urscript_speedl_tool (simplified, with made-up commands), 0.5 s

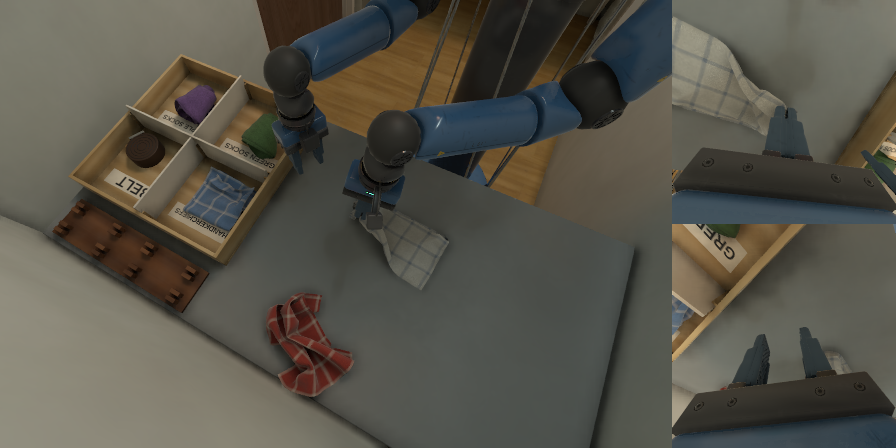R -88 625 402, 3 99 -12, 84 3 54, 40. L 27 615 277, -16 99 -5, -94 -14 31, 2. Base. Camera 731, -4 93 37, 100 4 0

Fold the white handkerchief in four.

right: speedl(in_tool([0.023, 0.058, -0.002, 0.03, 0.08, 0.58]), a=5)
right: rq_move(156)
left: speedl(in_tool([0.011, 0.022, 0.041, -0.03, -0.10, 0.16]), a=5)
left: rq_move(254)
set_base([0.000, 0.000, 0.000])
